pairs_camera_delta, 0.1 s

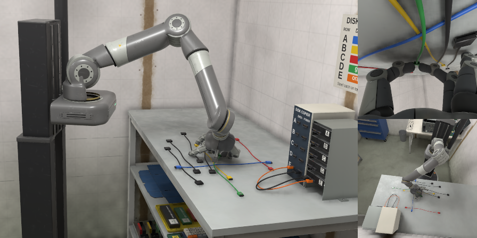R 165 142 1806, 7 50 86, -95 -24 21, 7, tips 0 -18 158, 30 111 168, 0 13 160, -30 100 174. Base. Camera 613, 5 -97 -26

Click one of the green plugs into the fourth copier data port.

position x=+12 y=-19 z=-12 rotation rx=-0.5 ry=+2.3 rz=+0.2 grip=-7 thumb thumb_x=+0 thumb_y=+9 thumb_z=-5 index index_x=+0 index_y=-7 index_z=+5 middle middle_x=+0 middle_y=-14 middle_z=-8 ring ring_x=+0 ring_y=-4 ring_z=+2
